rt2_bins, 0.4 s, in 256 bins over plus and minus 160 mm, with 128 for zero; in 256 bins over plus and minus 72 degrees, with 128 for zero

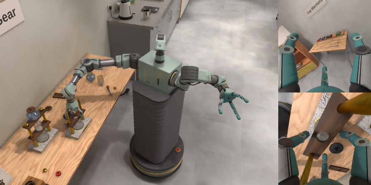R 561 -401 139, -1 1 -100, 33 -95 -1, 92, tips 0 -54 147, 46 27 146, -46 27 147. L 202 625 545, 69 72 -7, 72 -69 0, 142, tips 0 82 147, 71 -41 147, -71 -41 147. Base. Camera 1247 806 1500, -58 -48 -66, -63 78 -1

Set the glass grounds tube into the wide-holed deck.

0 129 128 192 128 128 128 89 128 128 128 128 128 128 128 128 128 128 128 128 128 128 128 0 128 128 128 128 128 128 128 128 128 128 128 128
